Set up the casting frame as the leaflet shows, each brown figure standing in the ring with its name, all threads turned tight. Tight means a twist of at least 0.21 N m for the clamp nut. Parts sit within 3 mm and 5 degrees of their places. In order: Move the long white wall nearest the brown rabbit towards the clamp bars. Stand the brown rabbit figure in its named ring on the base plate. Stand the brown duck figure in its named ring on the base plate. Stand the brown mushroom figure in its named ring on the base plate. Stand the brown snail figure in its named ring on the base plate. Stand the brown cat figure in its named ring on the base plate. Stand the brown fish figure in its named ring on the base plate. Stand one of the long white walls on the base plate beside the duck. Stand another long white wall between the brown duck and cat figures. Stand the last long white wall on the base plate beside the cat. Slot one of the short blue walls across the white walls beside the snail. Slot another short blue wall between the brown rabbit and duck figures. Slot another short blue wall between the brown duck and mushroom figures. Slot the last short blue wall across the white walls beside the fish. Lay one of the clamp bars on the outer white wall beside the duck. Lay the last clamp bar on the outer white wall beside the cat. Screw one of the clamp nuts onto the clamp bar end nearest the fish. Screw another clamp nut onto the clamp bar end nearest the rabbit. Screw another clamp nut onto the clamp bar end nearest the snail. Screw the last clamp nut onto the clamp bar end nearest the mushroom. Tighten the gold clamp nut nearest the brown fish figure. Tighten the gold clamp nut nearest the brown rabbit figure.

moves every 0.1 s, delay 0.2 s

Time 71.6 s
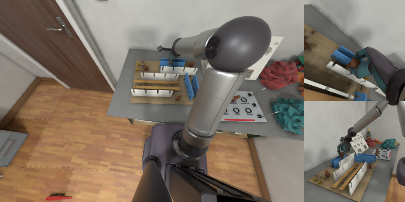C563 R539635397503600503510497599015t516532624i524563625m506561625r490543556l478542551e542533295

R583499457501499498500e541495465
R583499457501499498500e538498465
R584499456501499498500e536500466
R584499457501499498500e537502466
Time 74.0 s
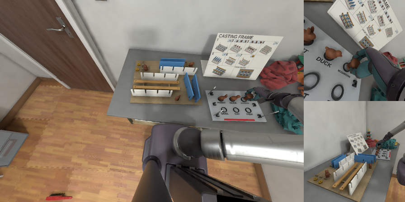C563 R666653331512599510503490599015t516532624i524563625m506561625r490543556l478542551e608559246

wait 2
Rt502511497i499492498
R498499500
R497499500
hold
R498499500
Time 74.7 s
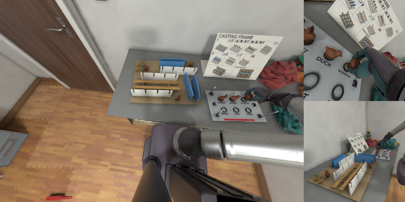C563 R665654331512599510504490599015t516532624i524563625m506560625r490543556l478542551e608560246

hold
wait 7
R499501499503500498500
R499502498505500497500
R499504496506500496500
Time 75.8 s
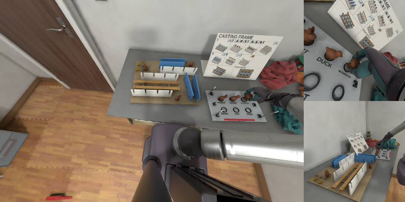C563 R665654332512599510504490599015t516532624i524563625m506560625r490543556l478542551e608559246

R499504496506499496500
R499504497i498492497m500495499
R498504499
R498504499
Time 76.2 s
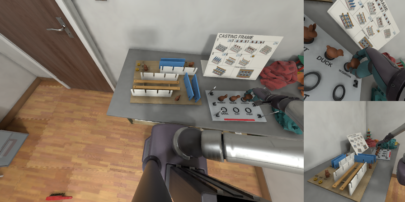C563 R665655331515598515503484599015t516532624i524563625m506560625r490543556l478542551e609562241

R497503499500500501500
R498501499499500502500
R499500499497500503500
R500501501495500505500
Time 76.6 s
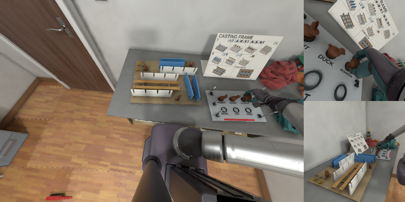C563 R665656331516597517502483598014t516532624i524563625m506560626r490543556l478542551e609564239

R501501502494500506500
R502501502493500507500
R502501502493500507500
hold
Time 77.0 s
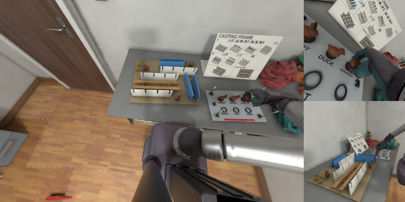C563 R665657331512598513503486599014t516532624i524563625m506560626r490543556l478542551e610563243

R500500501497500503500
hold
R499499500
hold
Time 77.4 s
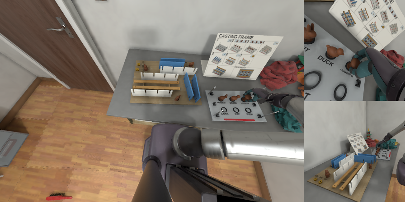C563 R666657331505600507503493600014t516532624i524563625m506560626r490543556l478542551e610562248

Rt500511497m499495498
Rt500508497i499494498m500496498
Rt500503499i500498499m500499499
Rt500499500i500501500m501501500
Rt500497500i500503500m500503500
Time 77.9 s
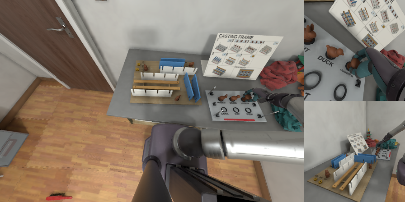C563 R666657331505600507503493600014t516532624i524563625m506560625r490543556l478542551e610562249

Rt500495500i500505500m500505500
Rt500483500i500518500m500520499r500499504l500498504
Rt500485501i500515501l500499503
Ri500508501m500512500r500498507l501498506
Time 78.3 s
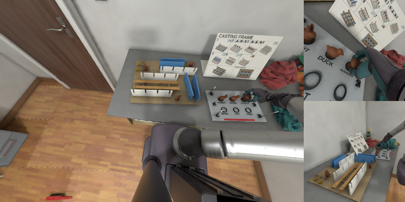C563 R666657331505600507503493600020t516529624i524566624m506563625r490543556l478542551e610562249

Rt499496500r500499503
Rl500500503
Rm500499500r500500502l500500502
hold
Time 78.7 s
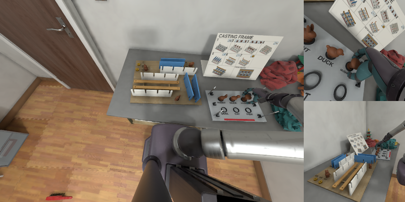C563 R666657331505600507503493600050t515515625i524579626m506580625r490541562l479540556e610562249

Rl501499502
Rr500500502
Rr500500502
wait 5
R499493499
R499485499
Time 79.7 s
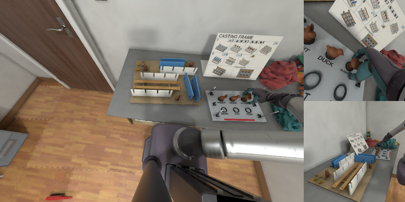C563 R666657331505600507503493600050t515514624i524579626m506579625r490541566l479539559e610562249

R498469500
R496455500
R488444500500498501500
R477442500500496502500
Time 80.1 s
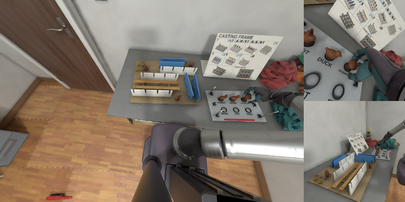C563 R665652331505600507504493600050t515514624i524579626m506579625r490541566l479539559e609560249

R459452500499493503500
R443467500499491505500t500505500i500494500m500495500
R429482501498488506500
R420492501498486507500t500505500i500494500m500495500
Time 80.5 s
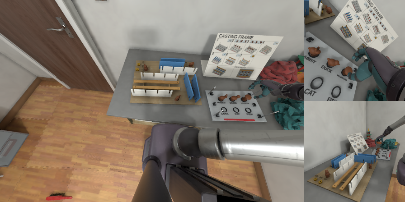C563 R658635332503600507499493600049t515515624i524579626m506579625r490541566l479539559e600550248

R415497501497485508500t500504500i500497500m500496500
R413499501497485508500t500501500m500499500
R412499501497485508500t500505499i499496499m500497499r500500499l500500499
R412500501497485507500t500502500i500498500m500499500r500500501l500500501
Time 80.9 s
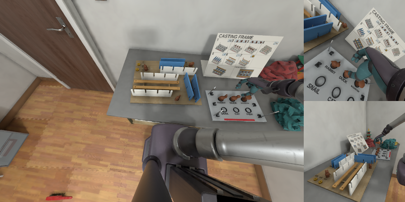C563 R633632332495600504485495599037t515520624i524572626m506573625r490541566l479539559e591542247

R412500501496485507500t500507499i499496499m500496499r500500499l500500499
R412500501496485507500t500501500i500501500m500499500r500500501l500500501
R413500501496485507500t500499500i500502500
R413500501496486507500t500497501m500501501
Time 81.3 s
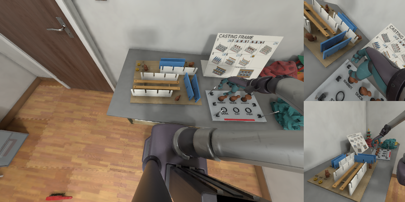C563 R605632333487599499469497595030t515525624i523568625m506570625r490540565l479539559e582537247

R413501501495485507500
R413504502495485507500
R414513502495485506500
R418524501495486506500
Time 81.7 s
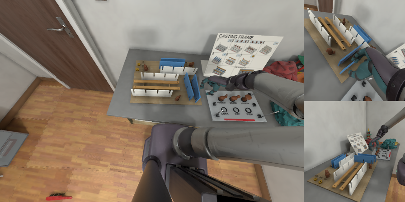C563 R578632334481598492455498589033t515522624i524571625m506571625r490540566l478539560e574532250

R428535500496488505500
R441540500497490504500
R459535500498494503500
R475525500499496501500
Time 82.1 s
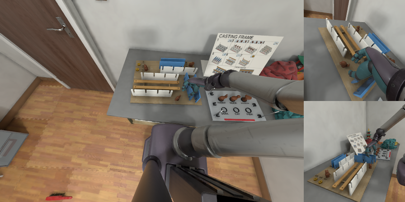C563 R553640335477596484442500581034t515522625i524571625m506571625r490540566l478539560e576533256

R488514499
R495506499500499500500
hold
hold
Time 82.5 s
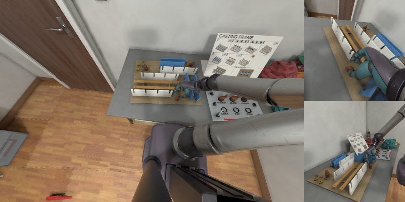C563 R544648335476595481438500579034t515522625i524571625m506571625r490540566l478539560e585537263

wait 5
R501500499
hold
hold
R500503499
R500507499
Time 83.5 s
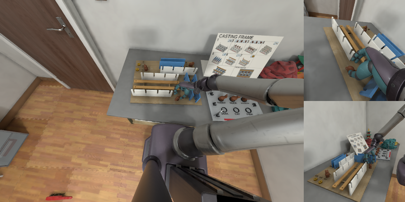C563 R544648335476595481438500578034t515522625i524571625m506571625r490540566l478539560e585538264

R500515499
R500520499
R500521498
R500517499
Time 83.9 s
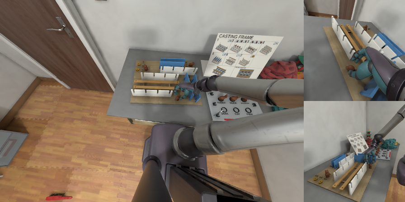C563 R544650335476595481438500578034t515522625i524571625m506571625r490540566l478539560e587539265

R500510499
hold
hold
Rt500506500i500495500m500495500
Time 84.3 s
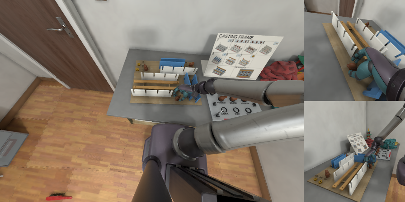C563 R544656335476595481438500578034t515522625i524571625m506571625r490540566l478539560e592543268

hold
Rt500506500i500495500m500495500
Rt500505500i500495500m500495500
Rt500505500i500495500m500495500
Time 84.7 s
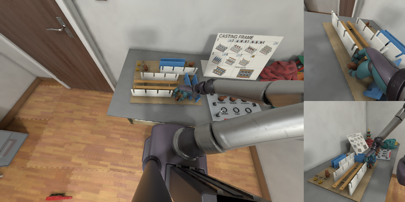C563 R544657335476595481438500578026t515526625i524567625m506567626r490540566l478539560e592543268

Rt500504500i500495500m500494500
Rt500505500i500495500m500494500
Rt500503499i500499500m500498499
Rt501509497i499497499m500497498r500500498l501500498
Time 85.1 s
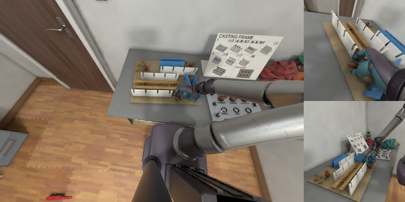C563 R544656335476595481438500578016t515531625i524562626m506562626r490540566l478539560e592543268

Rt501515495i499495498m499495497r500500497l501500497
Rt501515495i499494498m499494497
Rt501515496i499492498m499492497r500500497l501500497
Rt501514496r500500497
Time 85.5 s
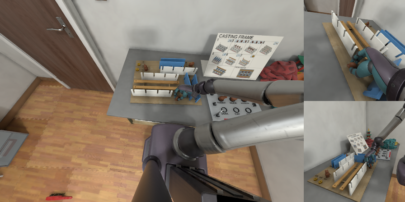C563 R544656335476595481438500578014t515533624i524562626m506561626r490540564l479539558e592543268

Ri499492497l501500497
Rr500500497
hold
Rm500493497r500501497l500500498
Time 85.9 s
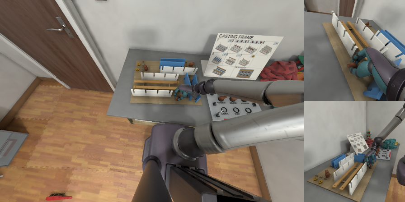C563 R544656335476595481438500578013t515533624i524561625m506561625r490540561l480539555e592543268

hold
hold
R500494499r499501498l500501499
R502485499500501500500
R508468497500502500500
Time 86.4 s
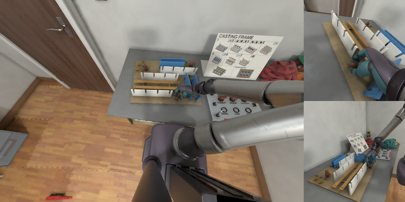C563 R544656335476595481438500578013t515533624i524561625m506561625r490541558l479539552e592543268

R517453494501505501500
R535442489502509501500r500502499l500501499
R551440484503513501500
R567452479503518501500e440476463
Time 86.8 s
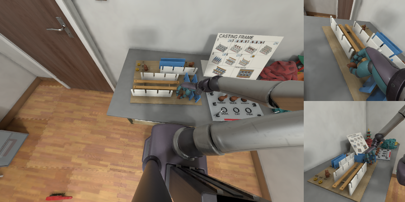C563 R546649334475595482440500580013t515533624i524561625m506561625r490542556l479540552e586538262

R578467475504521501500e447481483
R584482474504522501500e463488499
R587491473505523500500e483494507
R588501473505523500500e502500508
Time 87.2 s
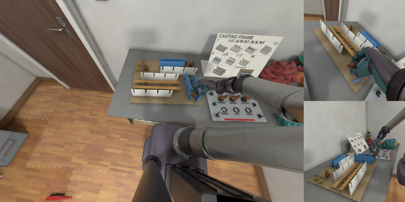C563 R568632328472596491457496590013t515533624i524561625m506561625r490543556l478541551e568530250

R588510472505523499500e522506502
R587525473504523499500e541516493
R584539473504522499500
R574549476503520498500
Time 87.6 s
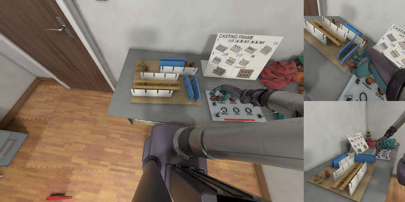C563 R595632320471596504481490598013t515533624i524561625m506561625r490543556l478541551e565529251

R561551480503516498500
R541542486502512498500
R525529492
R511516496500504499500
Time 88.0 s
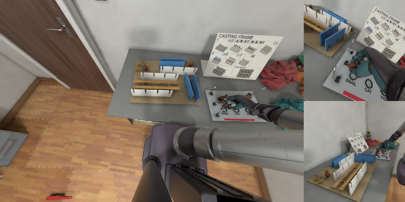C563 R618646313474596514501486599013t515533624i524561625m506561625r490543556l478541551e582537246

hold
hold
hold
hold
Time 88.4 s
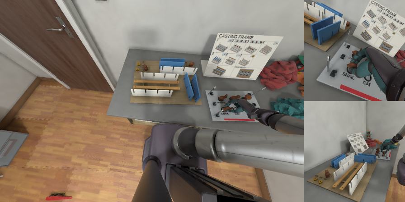C563 R622652312475596515506486599013t515533624i524561625m506561625r490543556l478541551e589542243

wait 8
R498502501
R498504502501500499500
R498506502
R498506501
R499505500
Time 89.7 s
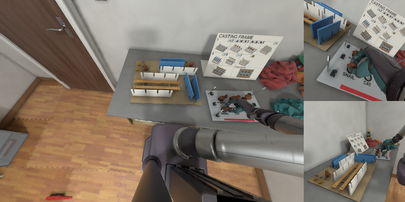C563 R622653312475596515506486599013t515533624i524561625m506561625r490543556l478541551e589542243

R499503499499500500500
R499501499497500501500
R499501500495500502500
R500500502493500503500
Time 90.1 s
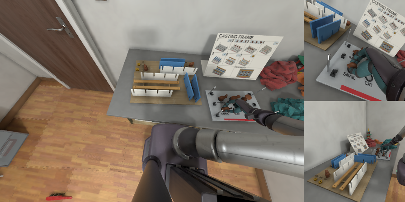C563 R622655312476596516506485599013t515533624i524561625m506561625r490543556l478541551e591543243

R501500504492500503500
R502501504491500504500
R501501504491501504500
R501501503
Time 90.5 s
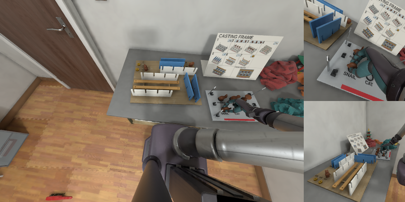C563 R622655312473596510506492599013t515533624i524561625m506561625r490543556l478541551e591542246

hold
hold
hold
hold
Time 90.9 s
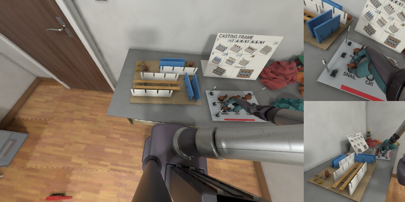C563 R622655313470595503507499600013t515533624i524561625m506561625r490543556l478541551e591542250

Rt501511497i499494499m500494498l500501500
Rt500504499i500498499m500498499l500501500
Rt500499500i500501500m500501500l500499500
Rt500497500i500503500m500503500l500499500
Rt500495500i500505500m500505500
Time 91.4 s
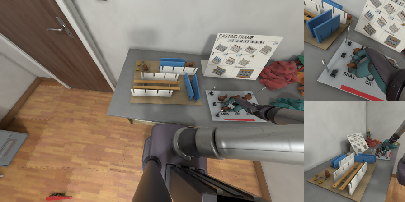C563 R622655313470595502507500600014t515532625i524561625m506561626r490543556l478542551e591542251

Rt500493500i500507500m500507500r500498504l501499503
Rt500495500i500504500m500505500r500499503
Rt500498500r500498507l501499506
Rr500499504
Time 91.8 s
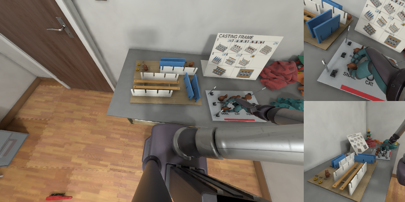C563 R622655313470595502507500600026t515526625i524568625m506567626r490542558l478540552e591542251

R499499500r500500504
Rr500500502l500500502
Rr500500502
Rr500500502l500500502
Rr500500502
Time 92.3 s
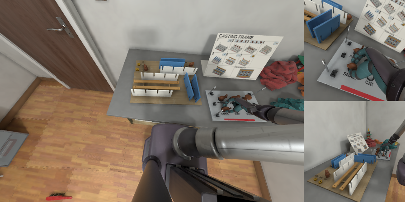C563 R622655313470595502507500600028t515525625i524568625m506569626r490541564l478539558e591542251

Rr500499501l501500501
Rr500499501
hold
R499499500
R499494500
R497486501
R490470505500501500500
R481456511500502499500
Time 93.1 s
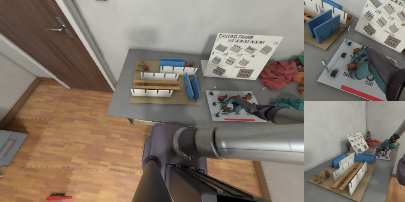C563 R622655313470595502507500600028t515525625i524568625m506569626r490540566l479539559e591542251

R466450521500505498500
R451454531500507497500
R439468539499509496500
R431482544499510496500t500495500i500505500m500505500
